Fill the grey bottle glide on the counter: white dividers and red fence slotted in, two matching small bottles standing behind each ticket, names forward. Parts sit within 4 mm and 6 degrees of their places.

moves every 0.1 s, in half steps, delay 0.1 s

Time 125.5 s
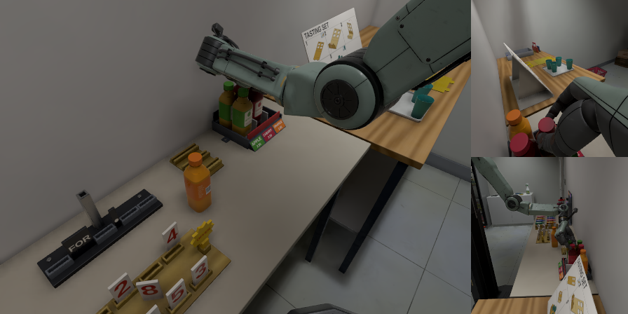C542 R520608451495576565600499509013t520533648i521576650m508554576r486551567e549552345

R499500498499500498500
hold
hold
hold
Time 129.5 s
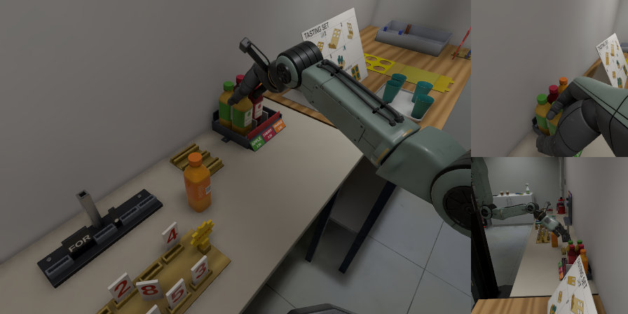C542 R504600418438577515524501597019t520529648i520583650m508552589r487549580e583566308

R484500465499462503500
R484500465500462500500
R484500465500462500500
R482500466498462501500
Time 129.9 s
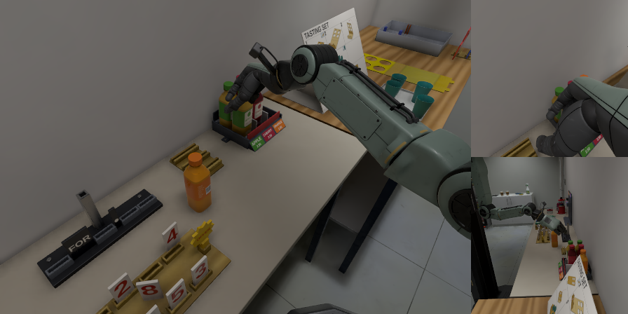C542 R500600410435576497496500600019t520529648i520583650m508552589r487549580e584566306

R481502465498462501500
R481502465498462501500
R481502465498460501500
R482502466498460501500
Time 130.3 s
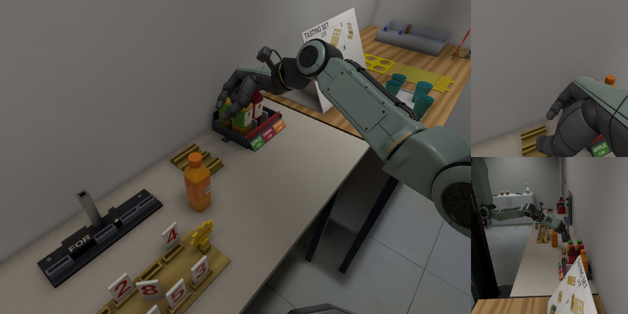C542 R497600402438576480471501596019t520529648i520583650m508552589r487549580e583566308

R480500467500462500500
R479502466500462500500
R479502466498462501500
R481502465498462501500
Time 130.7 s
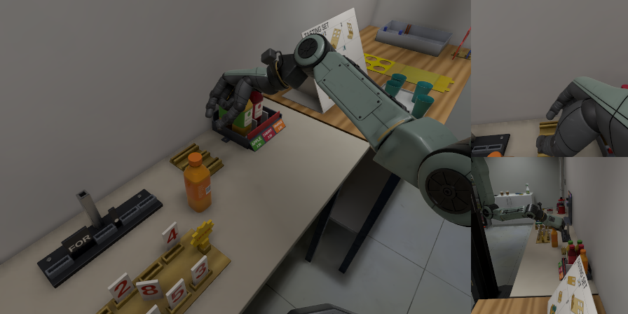C542 R493601394446576463445500583019t520529648i520583650m508552589r487549580e580565313

R481502465498462501500
R481502465498462501500
R479502466498462501500
R478502464499462498500
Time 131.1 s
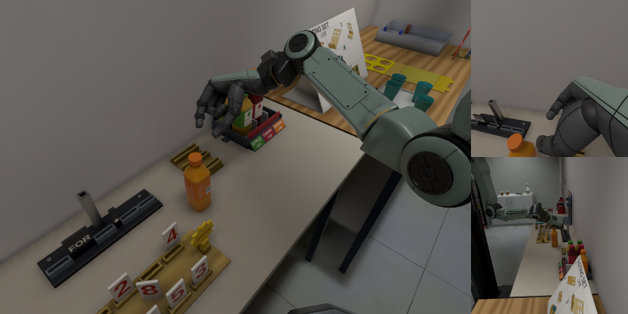C542 R489601385458575449423500564019t520529648i520583650m508552589r487549580e577565320

R478502464499462498500
R479502466498462501500
R480506467498462501500
R483510471500466500500
